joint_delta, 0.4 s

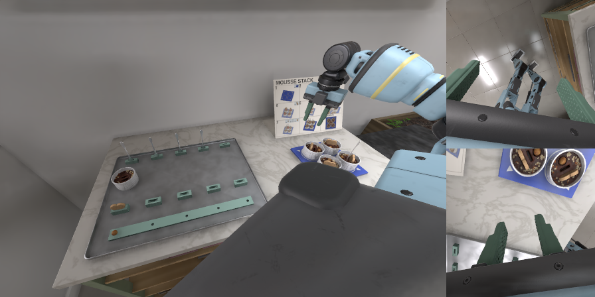R joints 89 99 -58 94 94 -100 80, 328 -637 225, 1 -1 -100, -100 -10 0, 40. L joints 144 74 -86 129 121 -111 90, 303 332 335, -1 0 -100, 49 -87 -1, 110. Torso joints 456. Base. Head -39 42. Camera 148 -53 538, 57 -47 -67, -64 -77 0

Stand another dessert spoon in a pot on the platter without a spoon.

R507349549489450439690500
